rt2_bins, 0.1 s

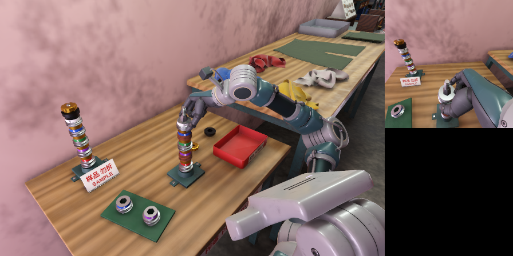R 476 -281 224, 30 48 -82, 86 -51 1, 29, tips 15 16 124, 15 77 125, 6 43 74, -10 40 66, -22 39 59. Camera 96 197 619, 49 -66 -56, -81 -59 -1

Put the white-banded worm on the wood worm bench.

0 128 128 128 128 128 128 223 129 135 126 129 122 126 128 128 128 128 128 128 128 128 128
